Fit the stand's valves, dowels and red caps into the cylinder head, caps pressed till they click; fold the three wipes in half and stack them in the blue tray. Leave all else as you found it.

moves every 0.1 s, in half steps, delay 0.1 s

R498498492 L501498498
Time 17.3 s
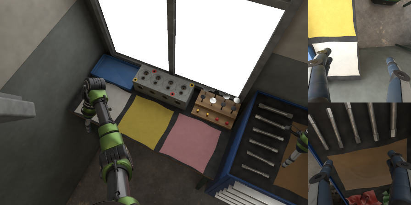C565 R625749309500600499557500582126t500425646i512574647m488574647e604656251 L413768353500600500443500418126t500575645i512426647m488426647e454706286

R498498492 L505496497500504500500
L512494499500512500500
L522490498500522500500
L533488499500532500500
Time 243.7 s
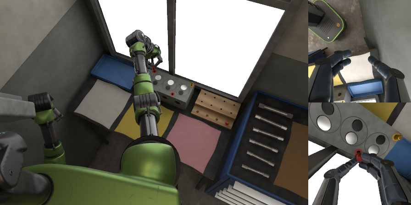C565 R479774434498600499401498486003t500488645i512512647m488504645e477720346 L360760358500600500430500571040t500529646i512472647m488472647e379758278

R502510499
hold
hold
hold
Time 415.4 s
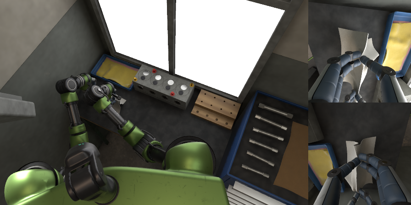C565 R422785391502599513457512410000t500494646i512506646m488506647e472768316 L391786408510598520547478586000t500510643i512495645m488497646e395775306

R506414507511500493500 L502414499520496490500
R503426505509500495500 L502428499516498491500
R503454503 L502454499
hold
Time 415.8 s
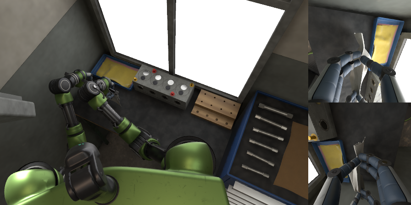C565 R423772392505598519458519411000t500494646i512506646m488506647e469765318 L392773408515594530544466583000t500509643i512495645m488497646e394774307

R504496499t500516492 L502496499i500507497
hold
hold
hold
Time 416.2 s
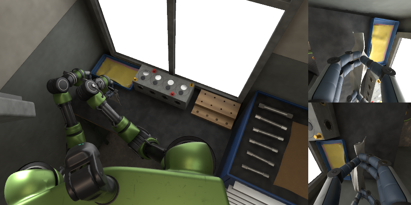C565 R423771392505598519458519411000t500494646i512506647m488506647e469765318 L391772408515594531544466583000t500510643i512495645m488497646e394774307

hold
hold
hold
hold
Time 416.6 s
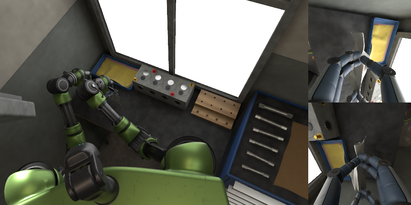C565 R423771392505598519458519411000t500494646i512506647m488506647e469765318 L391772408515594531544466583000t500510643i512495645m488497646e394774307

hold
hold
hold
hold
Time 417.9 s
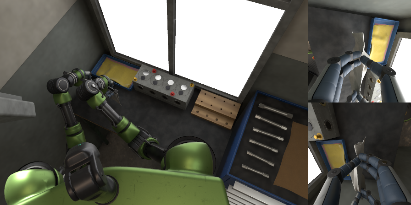C565 R423771392505598519458519411000t500494646i512506647m488506647e469765318 L391772408515594531544466583000t500510643i512495645m488497646e394774307

L500496500503498505500t500494498i500503499m500507497
L498496501503498505500t500496499i500502500m500506498
L498496499503498505500t500497499i500501499m500505498
L498496499502498506500i500502499
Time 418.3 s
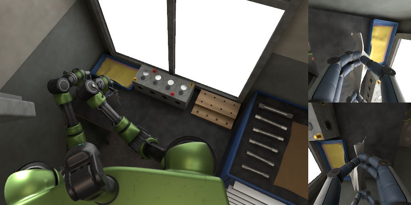C565 R423771392505598519458519411000t500494646i512506647m488506647e469765318 L391772409512594532544466583000t500510644i512494645m488497646e394774307

L500496500t500497499
L502498499501498504500i500501500m500505498
hold
Lt500498499m500504498
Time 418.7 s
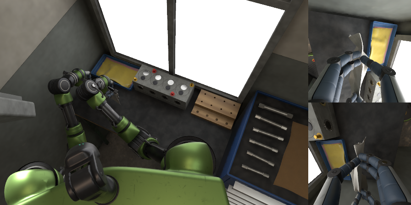C565 R423771392505598519458519411000t500494646i512506647m488506647e469765318 L391772409510594533544466583000t500510644i512494645m488497646e395774307

hold
hold
hold
hold
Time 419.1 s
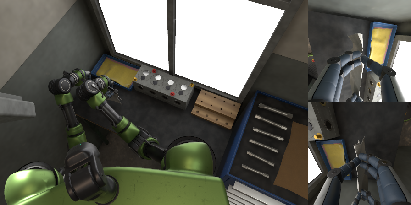C565 R423771392505598519458519411000t500494646i512506647m488506647e469765318 L391772409509594533544466583000t500511644i512494645m488498646e395774307

Lm500504499
hold
hold
hold
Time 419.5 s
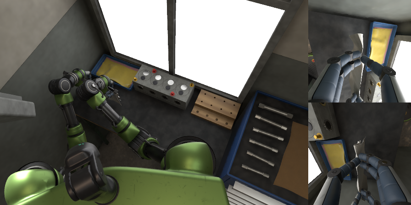C565 R423771392505598519458519411000t500494646i512506647m488506647e469765318 L391772409510594533544466583000t500511644i512494645m488498646e395774307

hold
hold
hold
hold
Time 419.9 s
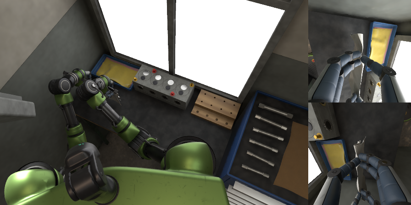C565 R423771392505598519458519411000t500494646i512506647m488506647e469765318 L391772409510594533544466583000t500511644i512494645m488498646e395774307

hold
hold
hold
hold
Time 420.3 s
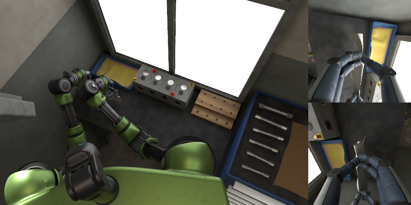C565 R423771392505598519458519411000t500494646i512506647m488506647e469765318 L391772409510594533544466583000t500511644i512494645m488498646e395774307

hold
hold
hold
hold
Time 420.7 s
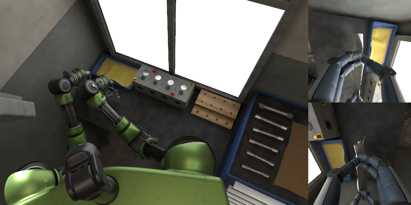C565 R423771392505598519458519411000t500494646i512506647m488506647e469765318 L391772409510594533544466583000t500511644i512494645m488498646e395774307

hold
hold
hold
R501494512t500515492i500489495m500488494 L499492513502500499500t500497499m500504498
R501488529501502498500t500513494i500490496m500489495 L499486527503500497500t500496499
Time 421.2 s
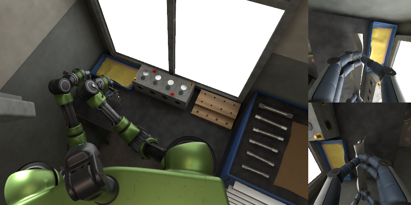C565 R423771392505598519458519411000t500494646i512506647m488506647e468765319 L391772409510594533544466583000t500511644i512494645m488498646e395774307

R499482552501502496500t500512495i500491497m500490496 L496480547507498496500
R499478566503502495500t500511495i500492497m500491496 L498478561507498496500
R501478574503502495500t500510496 L502478568509498495500i500502499
R510482574503502495500i500493497m500492497 L509480570509498495500m500505498
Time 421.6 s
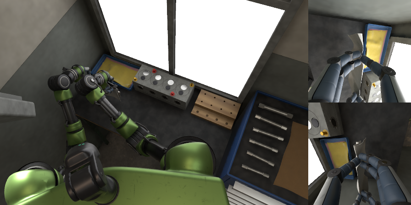C565 R422768401508598519458521412000t500494646i512507647m488506647e466759325 L390769417511593536542463583000t500510644i512494645m488498646e394770313

R517488572503500497500t500509496 L516488568509498495500
R525494570504500499500 L525494568507498496500
R529498569504500499500 L528498567507500496500
R533500568506500498500i500494497 L530500566508500498500
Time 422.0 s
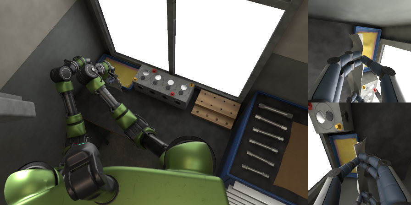C565 R425767414510597521458523412000t500494646i512507647m488506647e466754331 L393767430514591540540458581000t500510644i512494645m488498647e394765320

R533502568m500493497 L530500566508500498500
R533502568506500498500 L530502564508498498500
R531502568 L530500566507498496500
R531502570504500499500 L530502566507498496500
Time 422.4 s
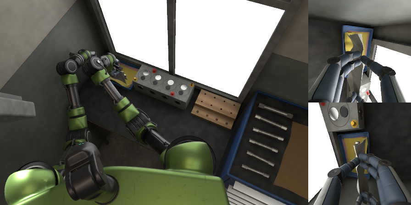C565 R430767426512597523458526413000t500494646i512507647m488506647e468750337 L398768441515589543539454580000t500510644i512494645m488498647e396760326

R533502570504500499500 L530502566
R533504568504500499500 L530502566506498498500
R531504562504500499500 L531502562508500498500
R527504555 L527502555
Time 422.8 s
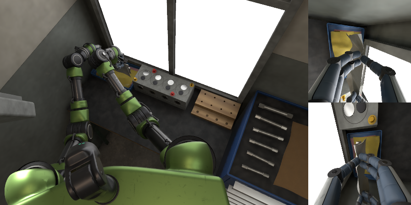C565 R436768438513596524458527413000t500494646i512507647m488506647e470745343 L403768454517587546538451579000t500510644i512494645m488498647e398753332

R522502544504500501500 L522502542506500498500
R517500531 L516500529504498499500
R510500516 L510498514
R508500506502500499500 L503498505
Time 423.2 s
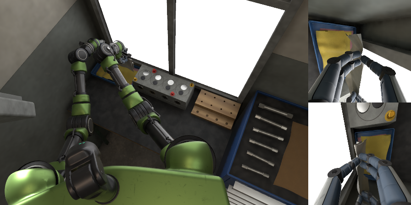C565 R439769446512596526458529414000t500494646i512507647m488506647e471742346 L407769461518586548537449577000t500510644i512494645m488498647e399749336

hold
hold
R501498498
hold
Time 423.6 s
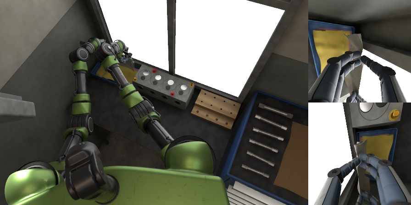C565 R439769446513596526458529414000t500494646i512507647m488506647e471742346 L407769462518586549537448577000t500510644i512494645m488498647e399749336

hold
hold
hold
hold
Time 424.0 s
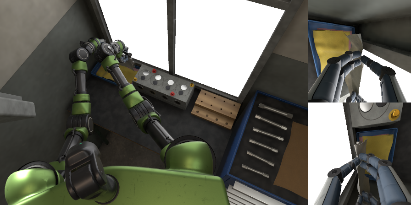C565 R439769446513596526458529414000t500494646i512507647m488506647e471742346 L407769462518586549537448577000t500510644i512494645m488498647e399749336

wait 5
R501504496 L501504496
R501512496 L501510496
R498522494 L498520494
R497528495500498500500 L497526495
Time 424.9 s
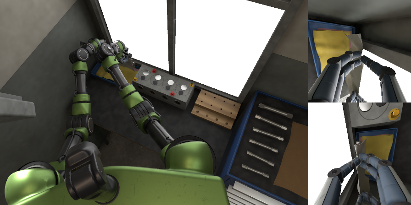C565 R439771446513596526458529414000t500494646i512507647m488506647e471743346 L407771461518585549537448577000t500510644i512494645m488498647e399750336

R497526497 L497528497
R500522500 L500524500
R506514509 L506514509
R513508517 L511506518
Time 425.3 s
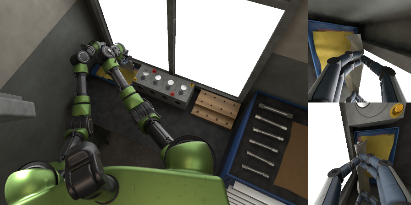C565 R439775446513596526459529414000t500494646i512507647m488506647e471744345 L406775462518586549537448577000t500510644i512494645m488498647e399750335

R515502525 L515502525
R516502529 L516502527
R515502525 L515502525
R514502521 L512504520
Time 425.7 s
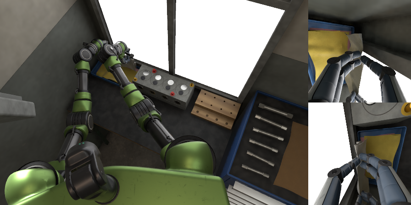C565 R441776451513596526459529414000t500494646i512507647m488506647e472740348 L409776467518586549537448577000t500510644i512494645m488498647e400745339

R509510510 L509508510
R505514503 L505512503
R500520494 L501520496
R499522490 L497522490
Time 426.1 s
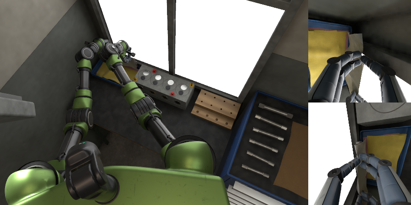C565 R442779453513596526459529414000t500494646i512507647m488506647e472739349 L410779468518586549537448577000t500510644i512494645m488498647e400743341

R496524486502500499500 L496522485
R496522485 L495520483502500499500
R494522479 L494520479
R494520477502500499500 L492520477
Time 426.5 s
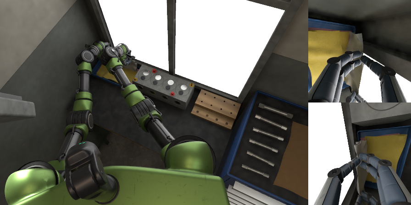C565 R441783451513595527459530414000t500494646i512507647m488506647e472742347 L409783466518585549537448577000t500510644i512494645m488498647e400746338

R491520475 L491520475
R491522475502500499500 L489518474502500499500
R491520473502500499500 L489520474
R491522473502500499500 L489518474
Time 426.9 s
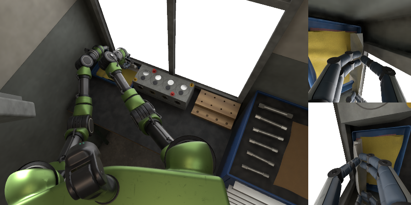C565 R439787447513595528459531414000t500494646i512507647m488506647e472746344 L407787462518585550537447577000t500510644i512494645m488498647e399751334

R491520473502500499500 L491518473
R491520473502500499500 L491518473
R490520472504500499500 L491518473502500499500
R491518473 L491518473
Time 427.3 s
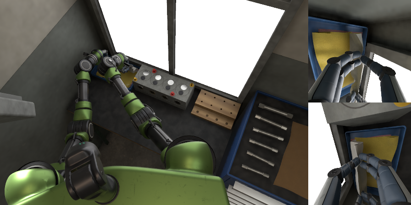C565 R437791443514595529459532414000t500494646i512507647m488506647e472750340 L405790458518585550537447576000t500510644i512494645m488498647e398756330

R491516473503500497500 L491516473
R493516473 L491514473
R490516472503500497500 L489514474
R490516472504500499500 L488514472
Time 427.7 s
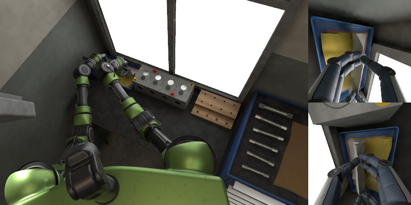C565 R435794438515594531460534415000t500494646i512507647m488506647e472753337 L403793454518584551537446576000t500510644i512494645m488498647e398760326

R490516472504500499500 L488514472502500499500
R490516472504500499500 L490512472
R490516472504500499500 L491512473
R490514472504500499500 L491512473
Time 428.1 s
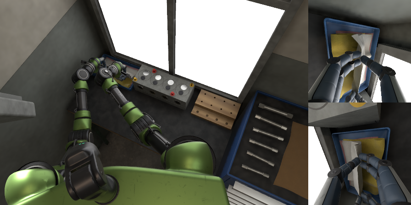C565 R433797434516593533460537416000t500494646i512507647m488506647e471757333 L401796449518584551536446576000t500510644i512494645m488498647e397764322

R491514475504502499500 L491512475
R494512477 L492510477
R493508481 L493508481
R496506485502500499500 L494504487
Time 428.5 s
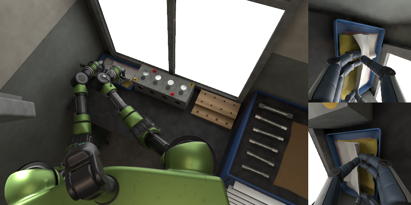C565 R431799430516592535460538417000t500494646i512507647m488506647e471759330 L399798446519584551536446576000t500510644i512494645m488498647e397767318

hold
L501498496502500499500
hold
L501498498
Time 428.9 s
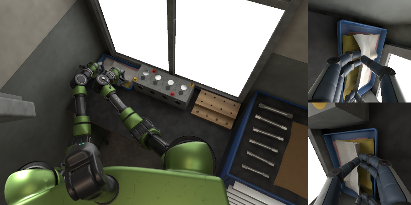C565 R431800429517592535460539417000t500494646i512507647m488506647e471759330 L398799445519583552536445575000t500510644i512494645m488498647e397768317

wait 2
R501498496 L501498498
R500498494 L501498496498500501500
R500498492 L500498494
R500498492 L500498494
